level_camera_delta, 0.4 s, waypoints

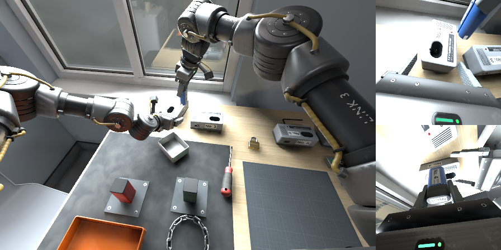R -24 389 545, -24 96 10, -39 0 -92, 45. L -79 497 498, 33 55 77, 92 0 -39, 100. Base. Head -2 48. Camera 535, 0 74 67, 100 0 0

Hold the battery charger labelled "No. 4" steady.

R450504485500501500490 L500507500500500500500 B500500500
